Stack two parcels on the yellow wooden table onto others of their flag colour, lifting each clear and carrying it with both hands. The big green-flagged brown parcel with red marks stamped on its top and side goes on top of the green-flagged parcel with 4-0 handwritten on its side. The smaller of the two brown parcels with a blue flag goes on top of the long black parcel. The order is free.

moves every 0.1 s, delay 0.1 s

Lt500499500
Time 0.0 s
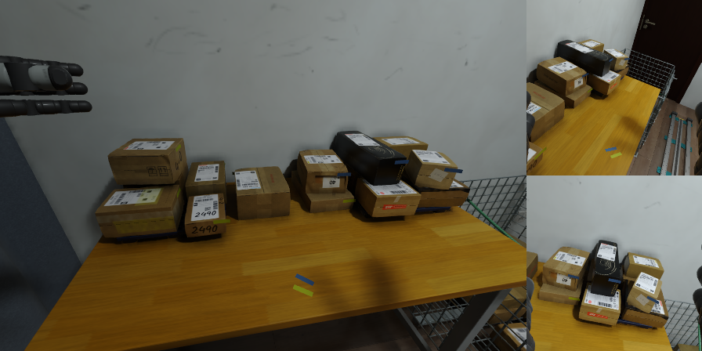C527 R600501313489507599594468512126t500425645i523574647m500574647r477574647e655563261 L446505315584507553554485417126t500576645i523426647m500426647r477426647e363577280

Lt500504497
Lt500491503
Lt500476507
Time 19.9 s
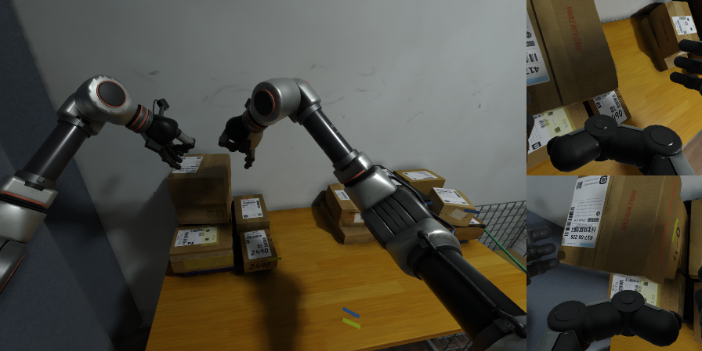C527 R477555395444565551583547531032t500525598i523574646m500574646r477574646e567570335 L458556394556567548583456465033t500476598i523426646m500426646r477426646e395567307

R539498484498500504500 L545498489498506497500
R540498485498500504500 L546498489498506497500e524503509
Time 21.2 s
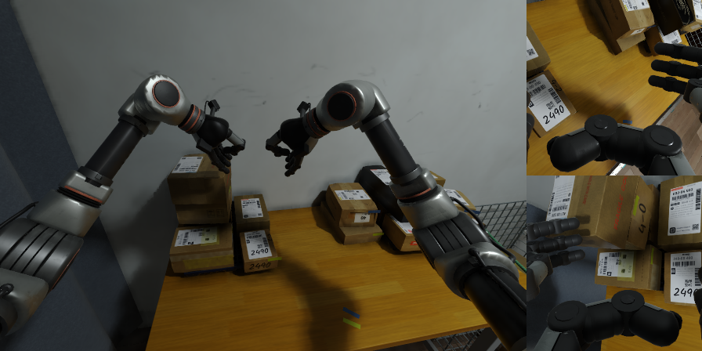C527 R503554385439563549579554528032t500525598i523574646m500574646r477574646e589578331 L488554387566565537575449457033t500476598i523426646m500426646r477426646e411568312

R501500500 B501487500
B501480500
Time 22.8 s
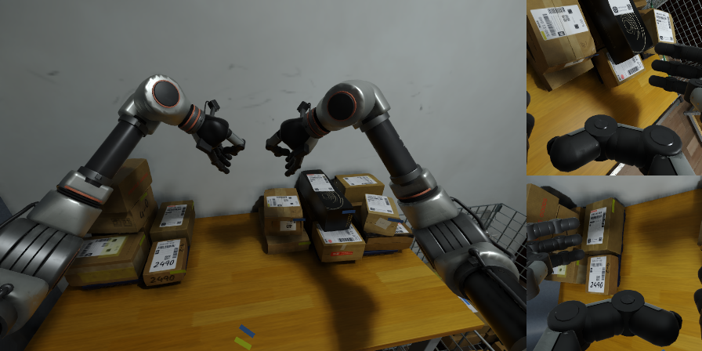C527 R503554385439563549579554529032t500525598i523574646m500574646r477574646e593578331 L487554387566565537575449457033t500476598i523426646m500426646r477426646e414568313

B501428500
B501430500
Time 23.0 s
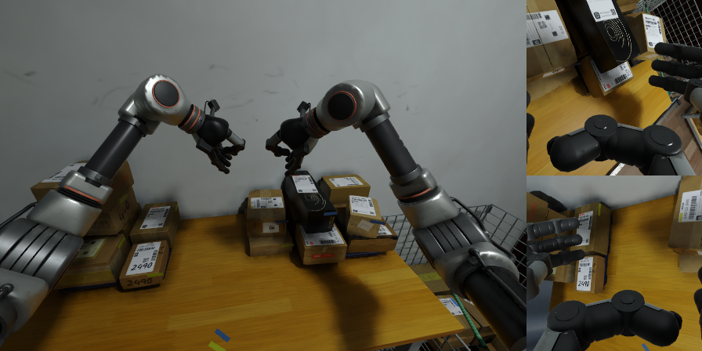C527 R503554385439563549579554529032t500525598i523574646m500574646r477574646e593578331 L487554387566565537575449457033t500476598i523426646m500426646r477426646e414568313

B500432500
B500434500
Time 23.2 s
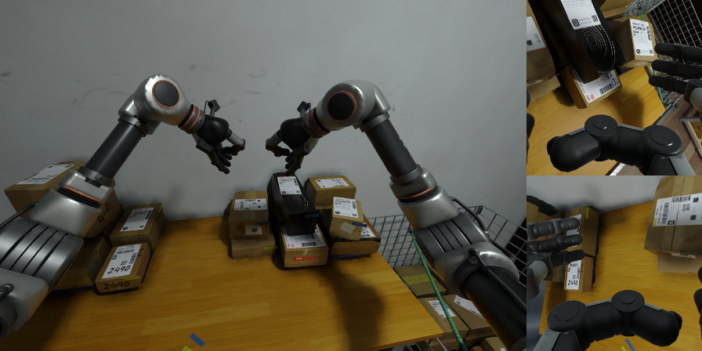C527 R503554385439563549579554528032t500525598i523574646m500574646r477574646e592578331 L487554387566565537575449457033t500476598i523426646m500426646r477426646e414568313

B501436500
B501440500
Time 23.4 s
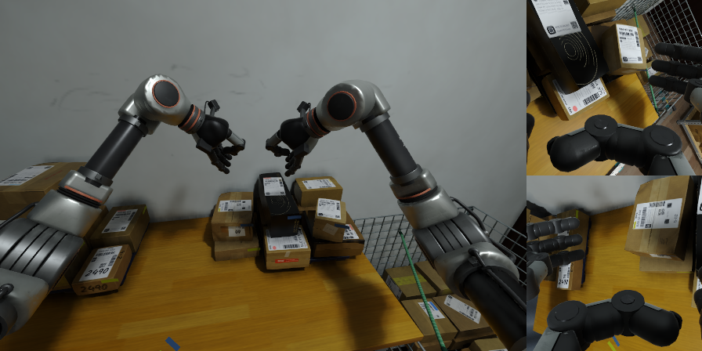C527 R503554385439563549579554529032t500525598i523574646m500574646r477574646e589578331 L487554387566565537575449457033t500476598i523426646m500426646r477426646e410568312

B500445500
B500449500
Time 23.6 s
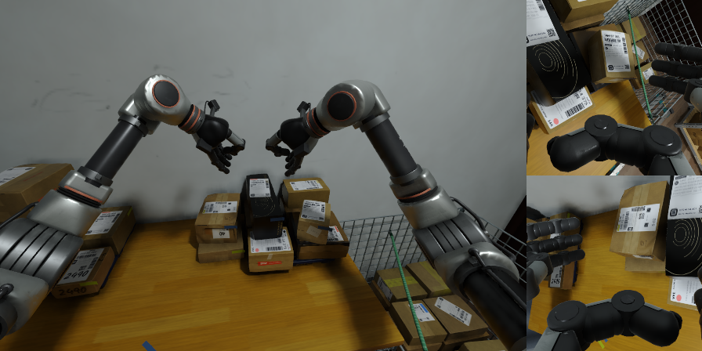C527 R503554385439563549579554528032t500525598i523574646m500574646r477574646e591578331 L487554387566566537575449457033t500476598i523426646m500426646r477426646e413568312

B501454500
B501459500
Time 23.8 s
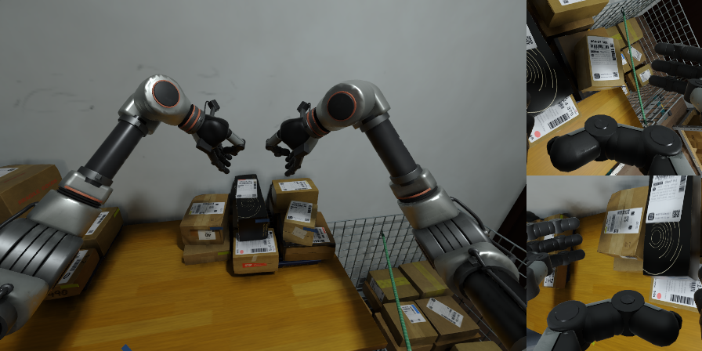C527 R503554385439563549579554529032t500525598i523574646m500574646r477574646e589578330 L487554387566565537575449457033t500476598i523426646m500426646r477426646e410568312

B500465500
B500471500
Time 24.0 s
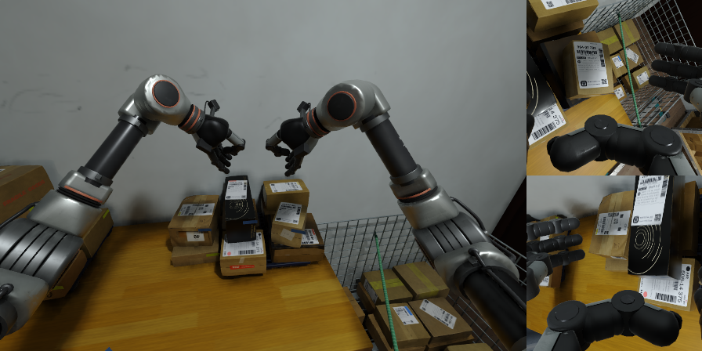C527 R503554385439563549579554529032t500525598i523574646m500574646r477574646e589578331 L487554387566565537575449457033t500476598i523426646m500426646r477426646e410568312

B500478500
B500484500
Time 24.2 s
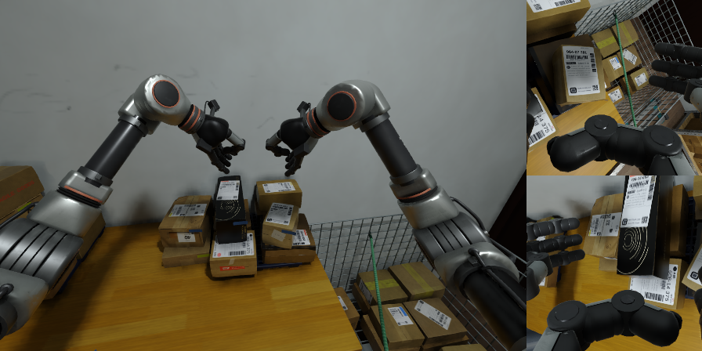C527 R503554385439563549579554528032t500525598i523574646m500574646r477574646e589578330 L487554387566566537575449457033t500476598i523426646m500426646r477426646e410568312

B500491500
hold
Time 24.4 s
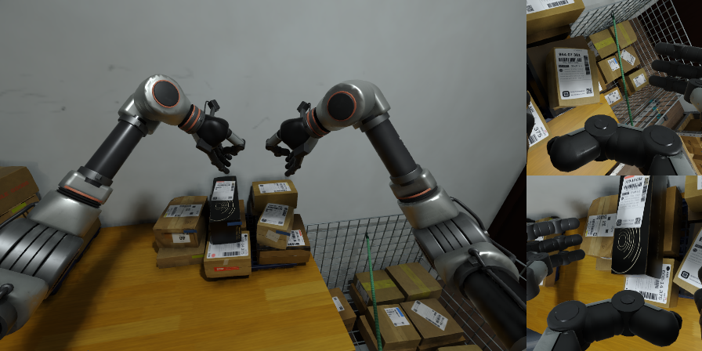C527 R503554385439563549579554529032t500525598i523574646m500574646r477574646e589578331 L487554387566565537575449457033t500476598i523426646m500426646r477426646e410568312

hold
R500505499500501500500 L501505500500501500500
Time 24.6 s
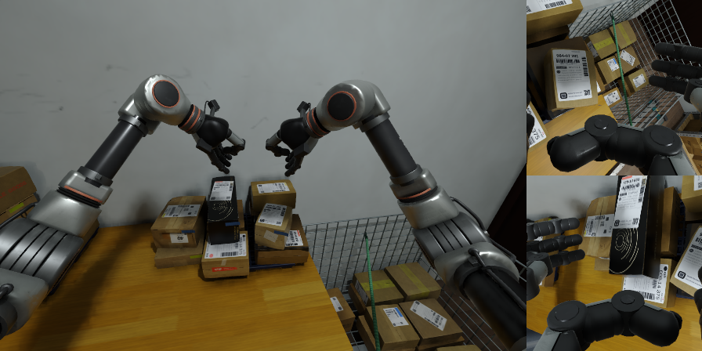C527 R503554385439563549579554529032t500525598i523574646m500574646r477574646e589578330 L487554387566565537575449457033t500476598i523426646m500426646r477426646e410568312

R503512500500502500500 L506512500500502500500
R507519501500503500500 L511519501500503500500
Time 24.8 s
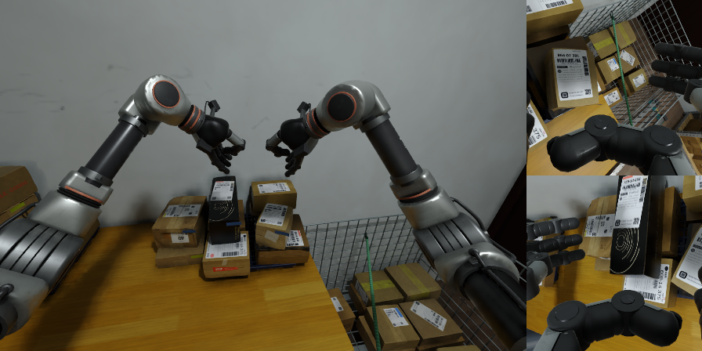C527 R503555385440563549579554528032t500525598i523574646m500574646r477574646e591579330 L488556387566565536574449457033t500476598i523426646m500426646r477426646e411569313

R508524501500504500500 L514524501500504500500
R508530500500505500500 L516530501500505500500
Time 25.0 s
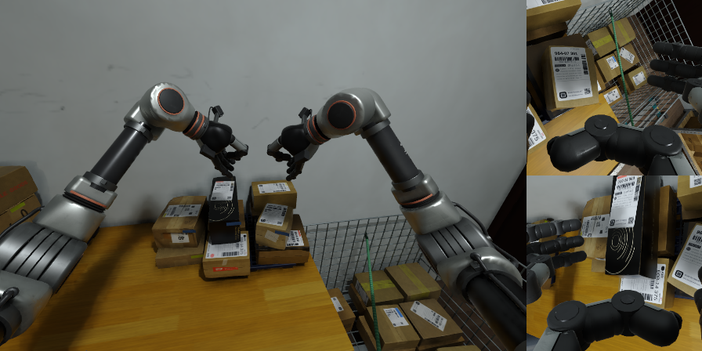C527 R505560385441563551580554526032t500525598i523574646m500574646r477574646e593583328 L491560387567565535573449455033t500476598i523426646m500426646r477426646e412572312

R509535500500506500500 L517534501500506500500
R510536500500506500500 L518536502500507500500
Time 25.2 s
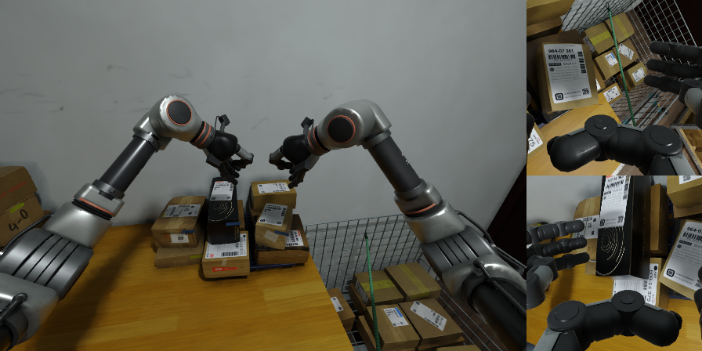C527 R506565385443563553581554523032t500525598i523574646m500574646r477574646e594585327 L493566387568565533572449453033t500476598i523426646m500426646r477426646e413574312

R511535500500506500500 L519535502500506500500
R509531500500506500500e510519488 L516531501500505500500
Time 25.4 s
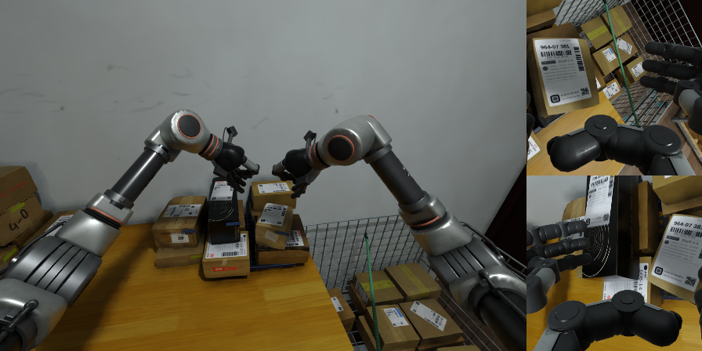C527 R509575385446563556582554519032t500525598i523574646m500574646r477574646e599592323 L499576388570566528569449448033t500476598i523426646m500426646r477426646e417580312

R507525500500505500500e507516490 L513525500500504500500
R505518499e504510493 L508518500500503500500
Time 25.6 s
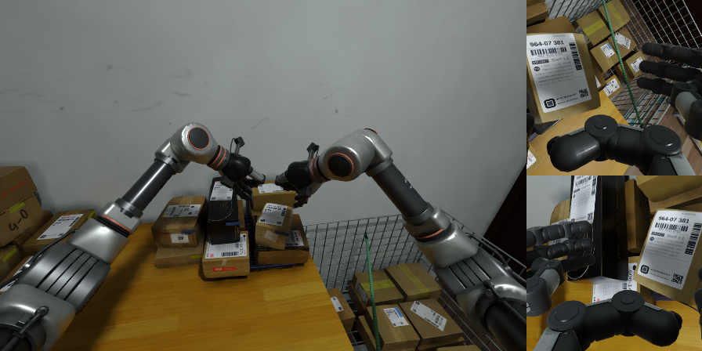C527 R511581385448563558583554515032t500525598i523574646m500574646r477574646e601595320 L502582388571566525567449446033t500476598i523426646m500426646r477426646e419583312

R504512499 L506512501
R502506500500501500500 L504506501
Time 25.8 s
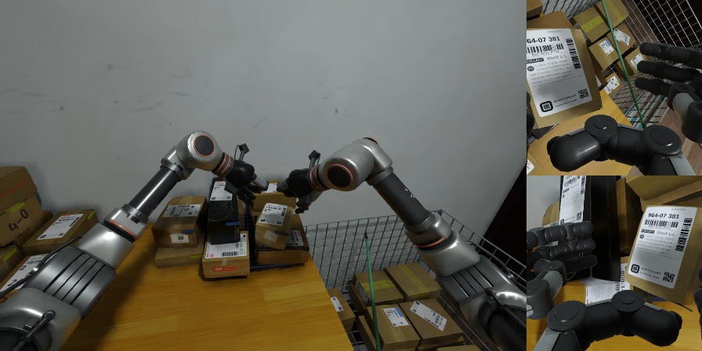C527 R512585385449563559583554514032t500525598i523574646m500574646r477574646e602597319 L504585388572566524565449444033t500476598i523426646m500426646r477426646e420584312

L501502500
R500500500
